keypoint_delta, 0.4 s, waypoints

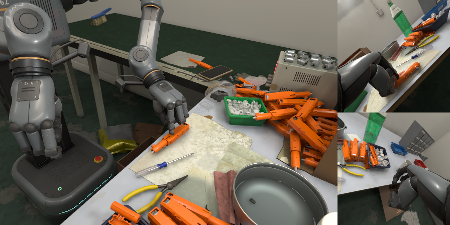R -210 311 320, 1 100 -1, 18 -1 -98, 10, tips 17 28 107, 26 64 109, 6 44 75, -13 40 66. L 20 406 499, 23 93 -28, -59 36 72, 0, tips 24 -44 80, 24 -48 124, 6 -44 75, -13 -40 67. Camera 1192, 1 57 82, 100 -2 0

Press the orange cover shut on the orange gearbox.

R503502498498500505499500496t500500500i499500500m500500500r500500500 L501497498497501506497502506t500500500i500503499m500500500r500500500
